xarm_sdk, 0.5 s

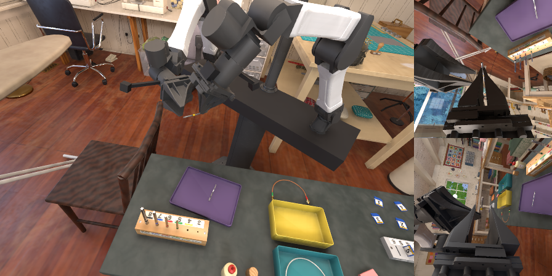R 558 19 234, 12 99 -8, 10 -9 -99, 28. L 516 67 238, 49 -31 -81, 23 95 -22, 2. Camera 821 329 547, -55 -43 -72, -69 72 9
right.set_servo_cartesian([558.5, 18.5, 234.3, -94.4, -6.2, -6.2])
right.set_gripper_position(314)
left.set_servo_cartesian([516.5, 67.1, 238.4, -164.5, 32.6, 174.7])
left.set_gripper_position(27)

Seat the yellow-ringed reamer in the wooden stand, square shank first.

right.set_servo_cartesian([563.6, 49.8, 236.2, -94.5, -7.0, -5.9])
left.set_servo_cartesian([516.5, 67.3, 238.3, -164.5, 32.6, 174.8])
left.set_gripper_position(0)
